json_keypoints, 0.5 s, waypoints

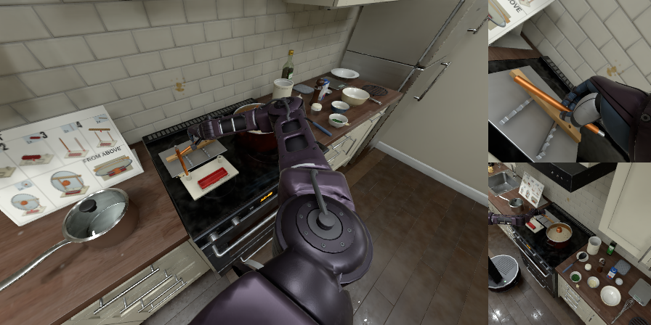R 613 -374 99, 29 -10 -95, 95 -9 30, 7, tips 13 29 104, 20 48 105, 5 49 105, -8 33 50, -18 33 44. Base. Camera 99 -66 578, 41 -53 -74, -79 -61 0
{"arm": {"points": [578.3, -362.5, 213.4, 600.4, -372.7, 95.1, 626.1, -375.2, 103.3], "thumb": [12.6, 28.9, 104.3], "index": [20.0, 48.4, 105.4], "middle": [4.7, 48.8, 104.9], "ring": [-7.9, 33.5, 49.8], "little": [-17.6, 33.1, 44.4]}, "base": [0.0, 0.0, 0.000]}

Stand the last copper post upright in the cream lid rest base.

{"arm": {"points": [534.9, -340.9, 224.3, 576.2, -383.6, 119.5, 594.3, -379.8, 127.0], "thumb": [13.6, 43.9, 99.3], "index": [18.5, 41.0, 103.0], "middle": [4.4, 42.9, 102.7], "ring": [-8.8, 34.4, 48.2], "little": [-17.7, 34.6, 42.9]}, "base": [0.1, 0.0, -0.001]}
